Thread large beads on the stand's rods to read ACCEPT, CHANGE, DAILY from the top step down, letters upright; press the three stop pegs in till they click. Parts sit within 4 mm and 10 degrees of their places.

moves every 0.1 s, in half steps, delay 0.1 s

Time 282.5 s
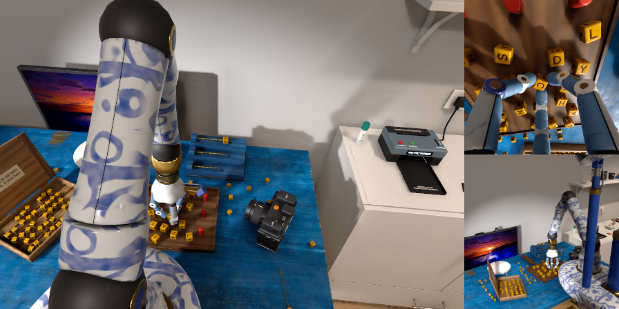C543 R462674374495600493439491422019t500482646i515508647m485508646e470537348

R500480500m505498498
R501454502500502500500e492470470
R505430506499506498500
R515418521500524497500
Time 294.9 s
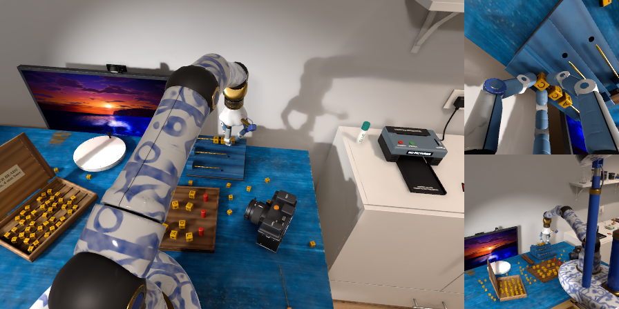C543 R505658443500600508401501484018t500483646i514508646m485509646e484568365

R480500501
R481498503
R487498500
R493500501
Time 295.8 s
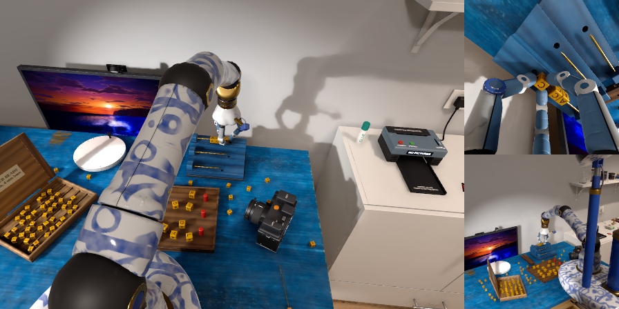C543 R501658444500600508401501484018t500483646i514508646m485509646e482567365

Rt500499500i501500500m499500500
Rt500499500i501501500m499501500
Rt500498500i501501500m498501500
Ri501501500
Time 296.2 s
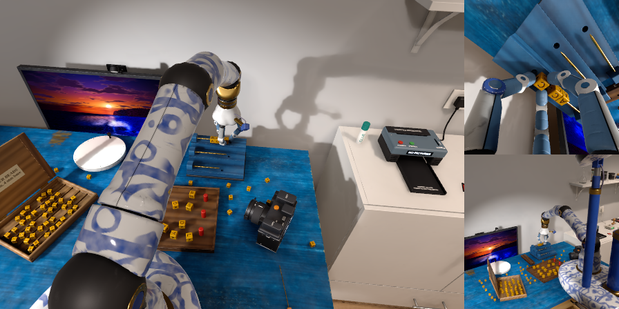C543 R501658444500600508401501484021t500482647i516509647m484509647e482567365

hold
Rt500499500i502501500
R499498498
R499490498
R499480498
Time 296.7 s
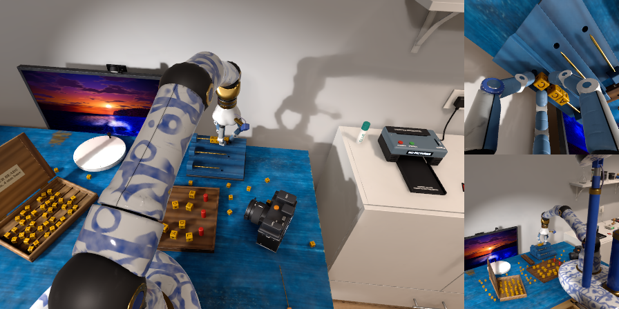C543 R501658444500600508401501484025t500480647i518510647m483510647e482567365

R493468492501502502500
R484460482501508502500
R465470459500522503500e469436476
R444486435498536504500
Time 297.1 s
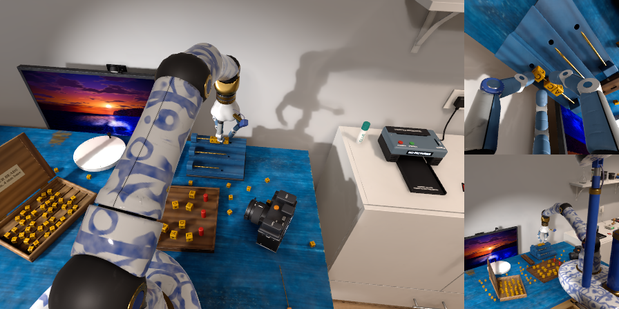C543 R499652442499600509401501487025t500480647i518510647m482510647e481560362

R430494418498544504500
R425498409497546505500
R420498408497548505500
R420498408497548505500
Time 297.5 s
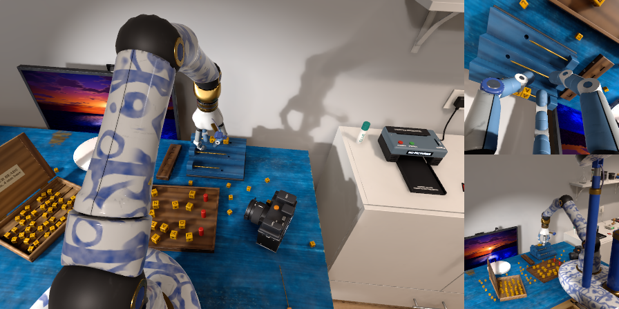C543 R484650425499600510402497518025t500480647i518510647m482510647e470543353

R420500408497548505500
R420500408495548507500
R420502408494548505500
R420506408495548504500
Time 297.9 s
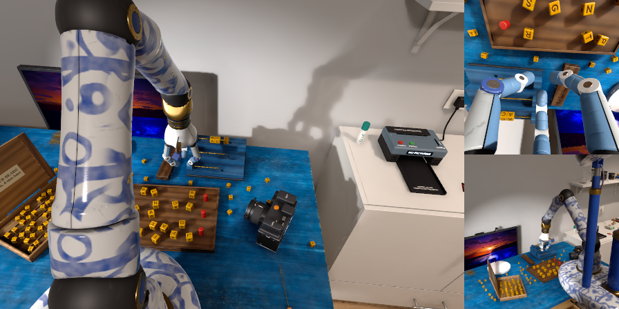C543 R466650405498600510415493553025t500480647i518510647m482510647e459531342

R420522408497550505500
R420540408497548505500
R422554409497548505500
R422560409497548505500
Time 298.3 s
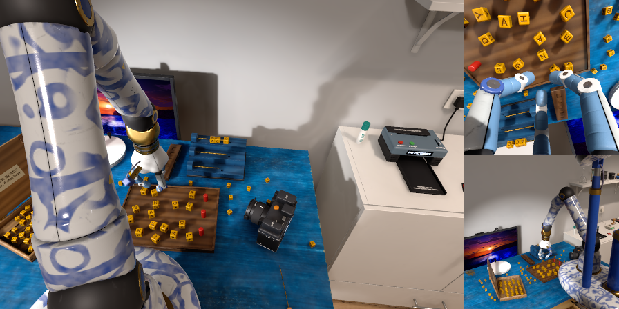C543 R449655384497600509441491580025t500480647i518510647m482510647e448526334

R428550414497544505500
R439536426497538505500
R460520450498526504500
R479506476498512501500
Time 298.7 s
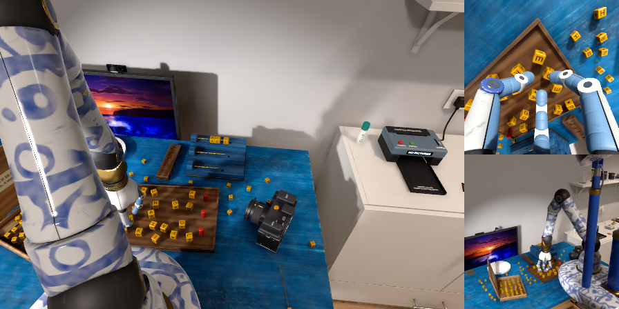C543 R433667366497600508472491595025t500480647i518510647m482510647e439528333

R492500491498504501500
hold
hold
hold
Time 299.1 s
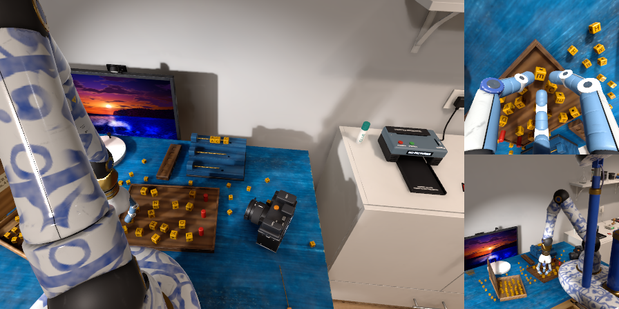C543 R430668362496600508478491597025t500480647i518510647m482510647e437528333

R500504500
R500510500498502501500
R498522501
R500530500
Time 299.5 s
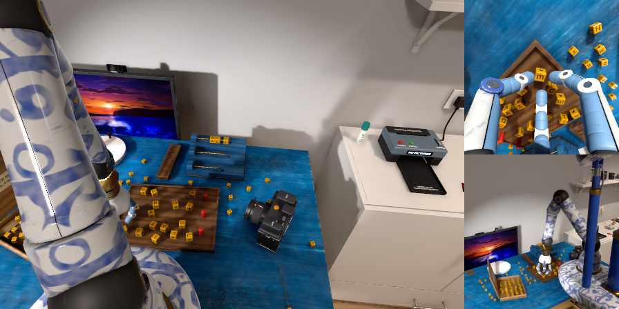C543 R430669362496600508478492597025t500480647i518510647m482510647e437529334

R500524500
R500514500
hold
hold
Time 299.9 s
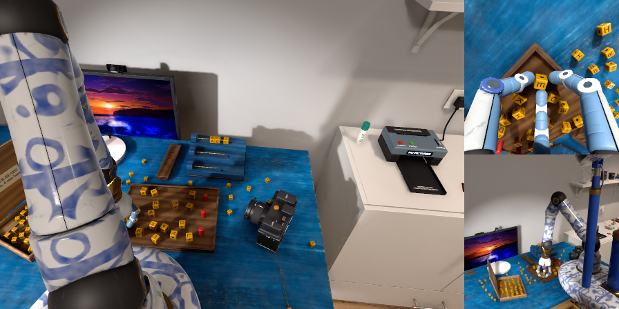C543 R430674362496600507478492597025t500480647i518510647m482510647e438533340

hold
Rt500505500i495497500m505497500
hold
Rt500505500i495497500m505497500
Rt500502499i497499498m503499498
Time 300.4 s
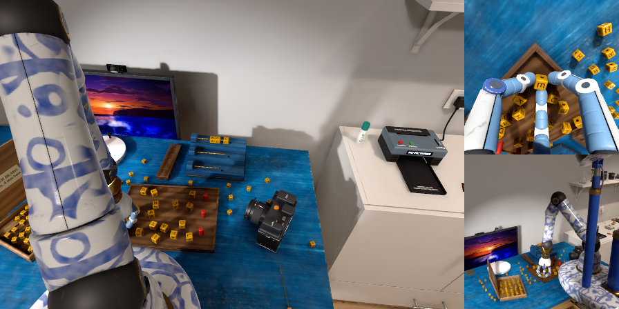C543 R430674362496600507478492597020t500483647i516509647m485509647e438533340

Rt500504497i494497496m506497496
Rt500504498
R500496500
R500486500i495497498m505498498
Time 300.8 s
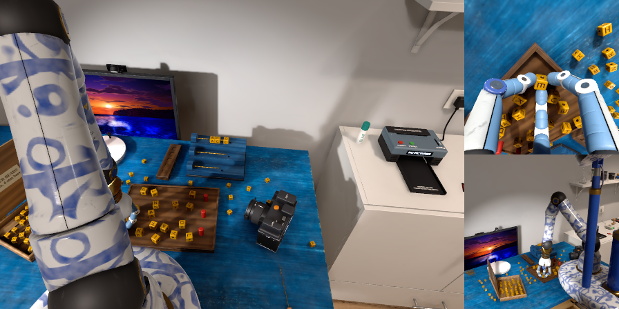C543 R430674362496600507478492597018t500483646i515509646m486508646e438533340

R504462505500502500500
R509430508
R525412523502506499500e493452419
R549414550500510497500e507464438
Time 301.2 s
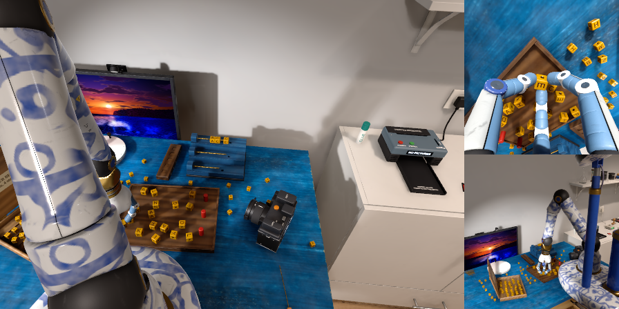C543 R431665363495600508479492597018t500483647i516509647m486508646e438527331

R568434573499514498500e520484480
R584464586499518498500e521506521
R590486592499520498500e519520550
R590496592500520500500e518530561
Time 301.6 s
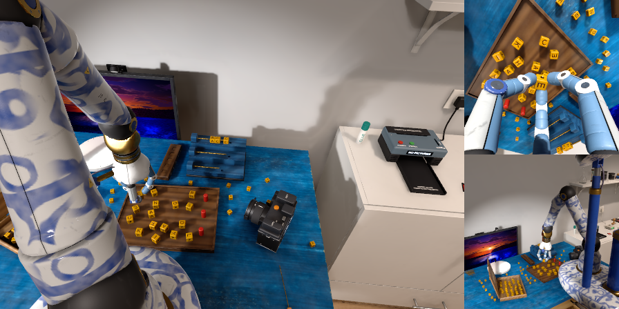C543 R445651377496600508489492599018t500483647i516509647m486508646e442523326

R590500592502520499500e519534562
R591502591502520499500e524540564
R590502592502520499500
R588500590502520499500
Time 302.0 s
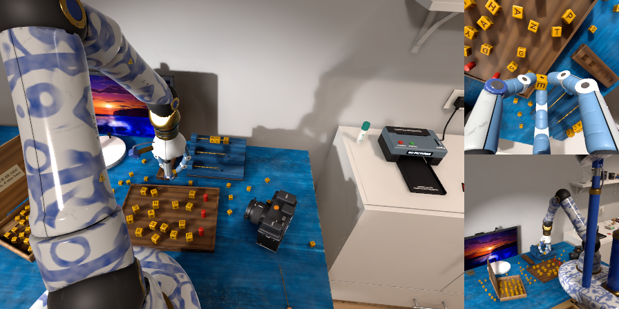C543 R465650398498600507505493600018t500483647i516509647m486508646e446530340

R588500590502520499500
R590502592503520500500
R590502592503520500500
R588502590503518500500
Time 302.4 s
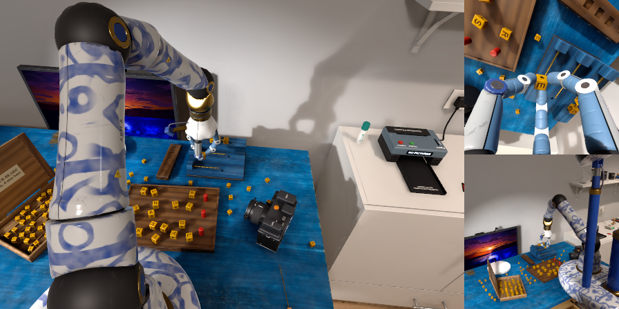C543 R485650418499600507520493598018t500483647i516509647m486508646e454543354

R586504587504518499500
R580508581503518497500
R562508566502514499500
R537506540503508500500
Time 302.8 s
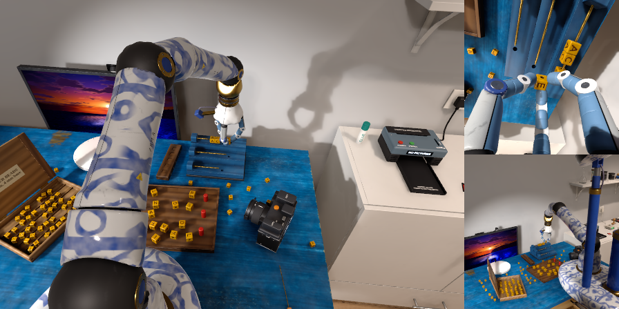C543 R504651437501600507533493594018t500483647i516509647m486508646e467561365

R516502518
hold
hold
hold
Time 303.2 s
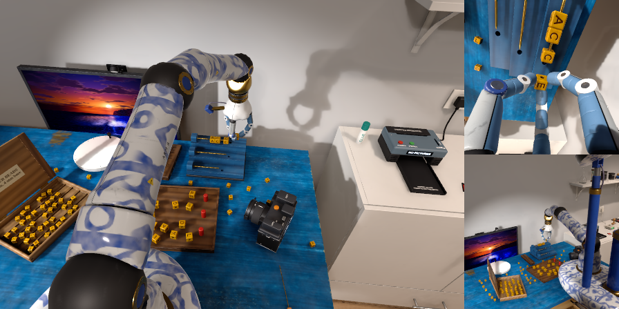C543 R509652442501600508536492593018t500483647i516509647m486508646e473568367

R500498500
R500500500
R500506500500502500500
R498514501
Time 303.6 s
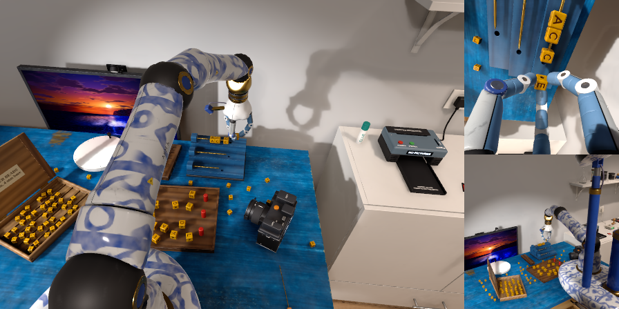C543 R509652442501600509536492593018t500483647i516509647m486508646e472568367

R497522505
R497524505499500498500
R497520503
R496514501
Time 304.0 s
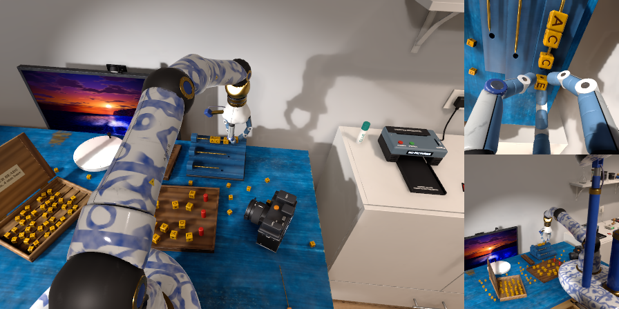C543 R509657443502600508537492593018t500483647i516509647m486508646e473571368

R493506501
R487500500
R483500502498500501500
R480500501
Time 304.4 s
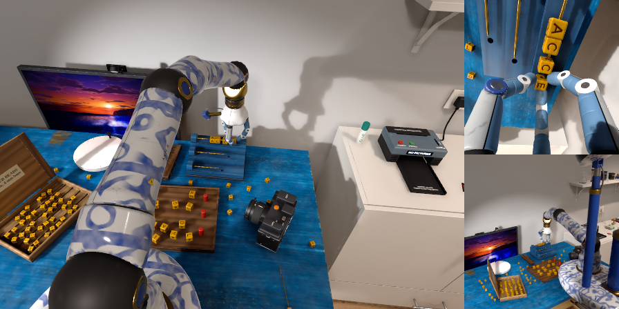C543 R506658443501600508537492593018t500484647i516509647m486508646e472572369

R480500501
R480500501
R480500501t500504498m504497499
R483500502
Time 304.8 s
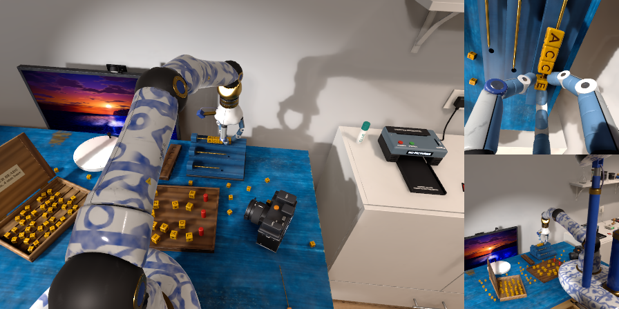C543 R502658444501600507537493593018t500484647i516509647m486508646e469572369

R490500501
R497500500
hold
hold
Rt500502499i497498499m503499499
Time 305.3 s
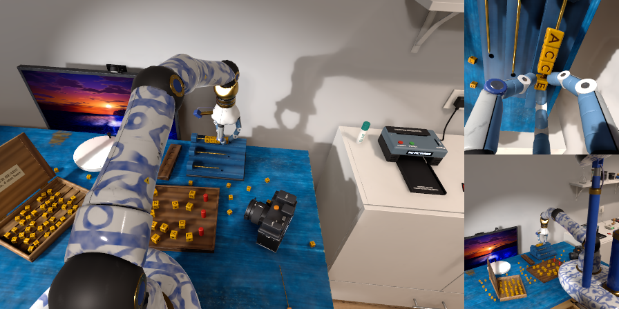C543 R500658444501600507537493593018t500484646i515509647m485508647e468571369

Rt500500501i500499500m501500500
Rt500499500i501500500m499500500
Rt500498500i501501500m498501500
Rt500498500i502501500m498501500
Rt500498500i502501500m498501500
Rm498502500
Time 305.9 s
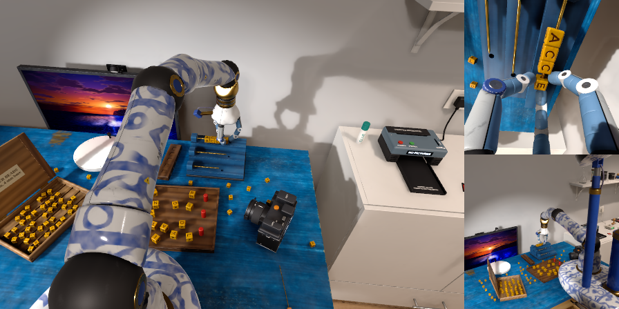C543 R500658444501600507537493593022t500482647i517510647m484509647e468571369

Rt500499500i500501500
Rt500499500
hold
R500494500
R500488500i500499500m500500499
R496480498
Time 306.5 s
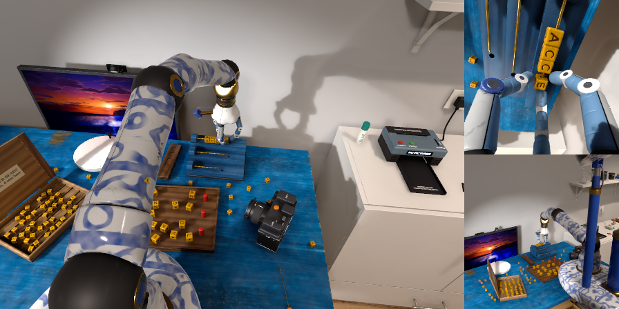C543 R500657444501600507537493593026t500480647i518511647m482511647e468571369

R492472494500498500500e485480495
R476474481500488500500
R450488464500476500500
R426496448498468501500
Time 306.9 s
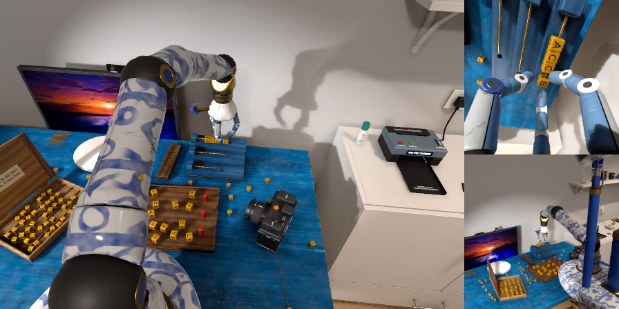C543 R496653441500600507531493595026t500480647i518510647m482511646e464566367

R413498435497462503500
R405498429496458501500
R403498428496456501500
R403508428497456503500
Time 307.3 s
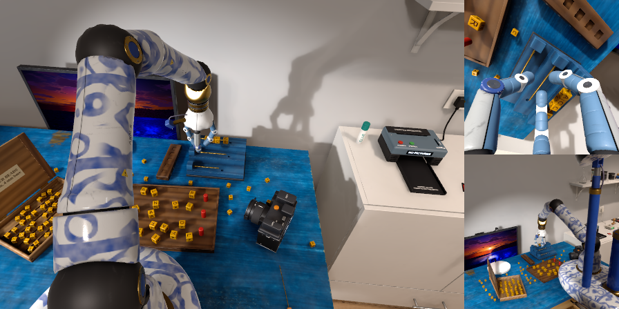C543 R476652427498600506502494600026t500480647i518510647m482511646e454550359

R405522429498456504500
R405538429498456504500
R403552430497456503500e467492483
R407554432500458503500e468498491
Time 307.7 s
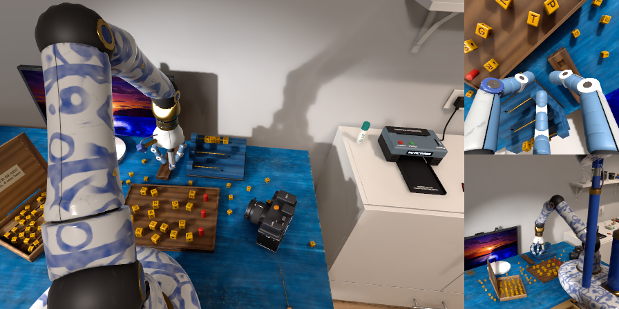C543 R455659411494600504468494595026t500480647i518510647m482511646e447541351

R417544437500462503500
R438526453500472503500
R462510472500484503500
R484502487498492501500
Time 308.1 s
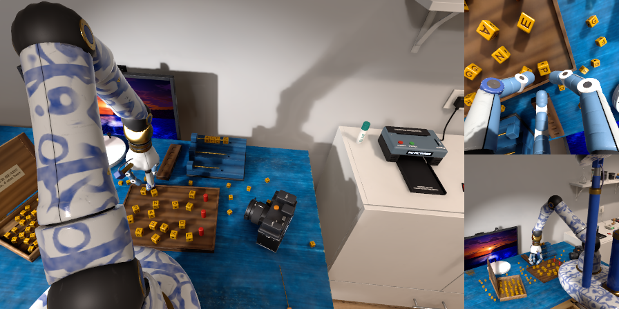C543 R438667399492600503446493584026t500480647i518510647m482511646e441540349

R495500497
hold
hold
hold
R500504500
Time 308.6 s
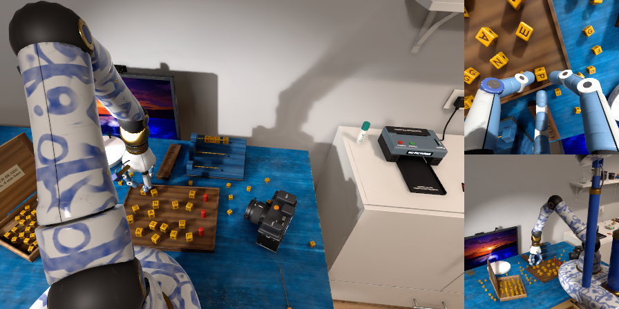C543 R437668398492600502444494582026t500480647i518510647m482511646e440540349

R500510500
R500522500
R500528500
R500524500
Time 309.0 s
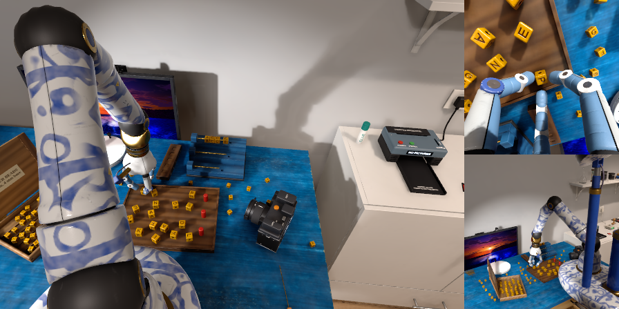C543 R437671398492600502444494582026t500480647i518510647m482511646e440542350

R500514500
hold
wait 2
Rt500505500i495497500m504498500
hold
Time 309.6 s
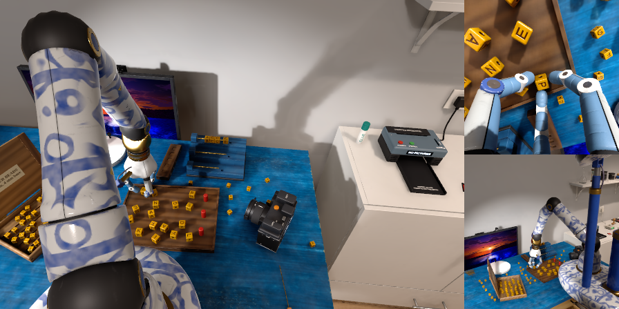C543 R437674398492600502444494583026t500480647i518510647m482511646e441544352

Rt500506500i495497500m504498500
Rt500502499i497499498m501499499
Rt500504497i494497496m505497497
hold
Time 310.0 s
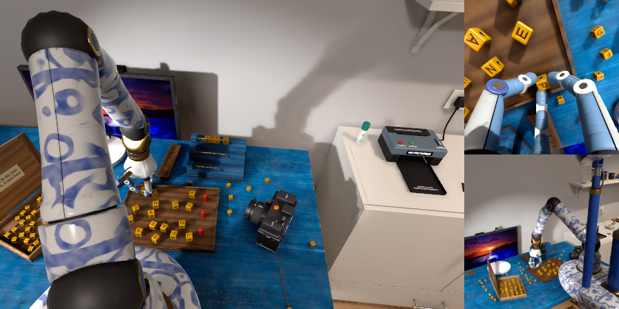C543 R437674398492600502444494583019t500483647i515509648m484510647e441544352

R500496500t500504498i496498498
R500490500i499499500m504495498
R503470500
R504442502
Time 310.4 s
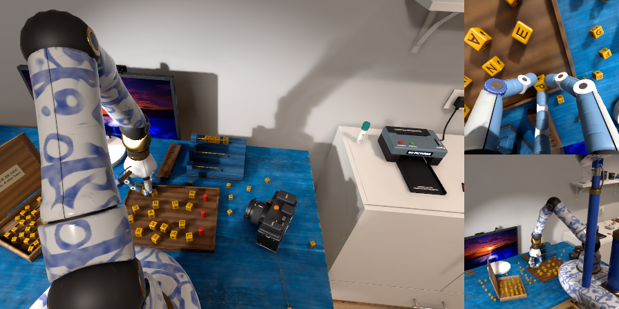C543 R437673398492600502444494583016t500484646i512507645m485510646e441543352

R516422510500510500500
R539416524499522498500
R562430539499536498500
R581456551499548498500
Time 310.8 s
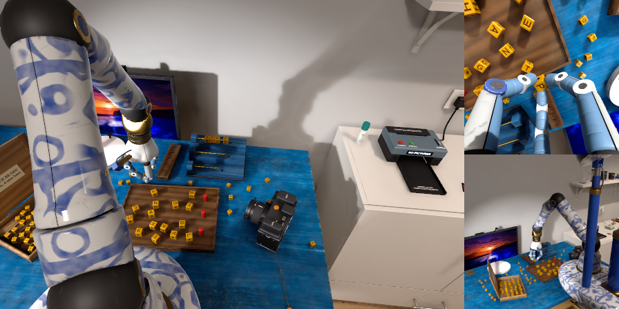C543 R441657400492600503451494587016t500484646i512507646m485510646e442535345

R593478559499554498500i499500500m503494498
R599494563499556498500e516536537
R599500560500558497500e517542541
R596500560500558497500e525544542
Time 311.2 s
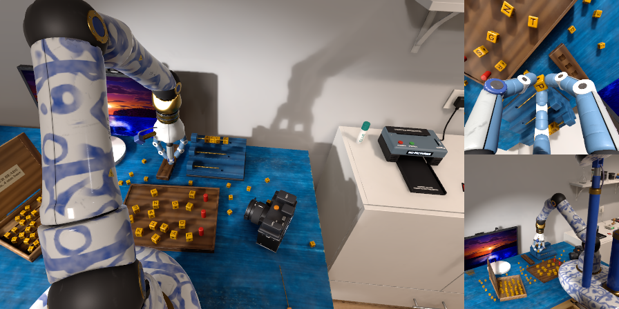C543 R461651413494600504488495599016t500484646i512507646m484509646e447539349

R598500561502558499500e532546544
R598502561503556500500e535552544
R599502560504556499500i501500500e541556541
R599502560503558497500
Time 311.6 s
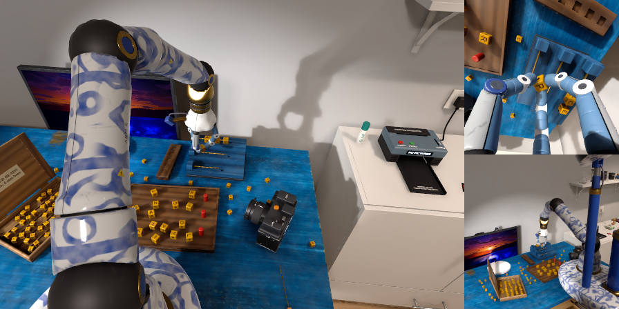C543 R483651426497600506532496594016t500484646i512507646m484509646e454550359

R592504558503554500500i497498499m504496498
R581506551504548499500
R564504537504536499500
R535502522503522500500i500500499
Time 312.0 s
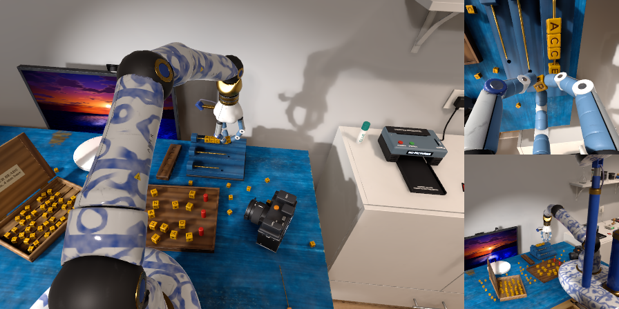C543 R504651439500600508568494573016t500484646i511506646m484509646e465564367

R516500510503510500500
R505500503
hold
hold
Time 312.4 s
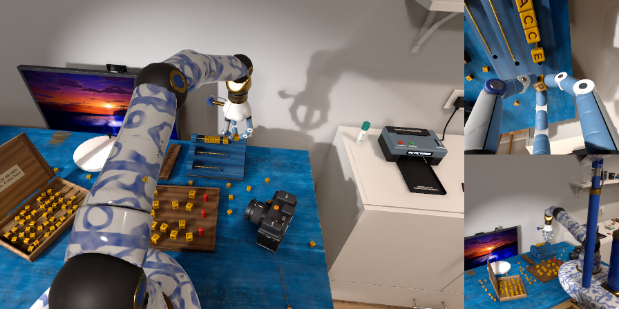C543 R509652442501600509575494566016t500484646i512507645m484509646e470569368

R493500495
R484500487
R463500469
R441498450
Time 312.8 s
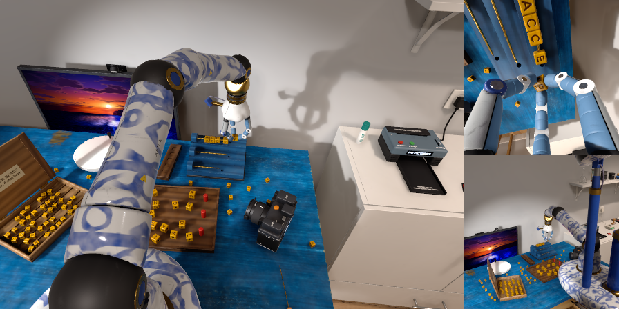C543 R507652441501600509575493566016t500484646i512507645m484509646e468567367

R424496436
R416498430
R413498427e429442458
R412500425497500500500e434448454
